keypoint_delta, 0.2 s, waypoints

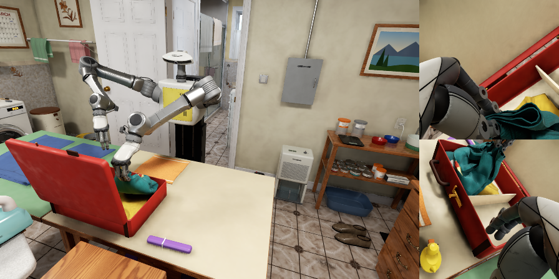R -538 512 1071, 0 100 0, 34 0 -94, 85, tips 10 0 134, 25 102 136, 7 102 135, -11 43 71. L -329 510 751, 0 100 -2, 33 2 94, 0, tips 16 -37 135, 26 -52 135, 7 -52 136, -11 -51 132. Base. Camera 1497, 2 40 92, 100 -4 0

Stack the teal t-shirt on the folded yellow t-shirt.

R500500500502500496499500504t500500500i500500500m500500501r500500500 L495515487501499501502499501t503476491i496511496m499507497r500500500 B500500500
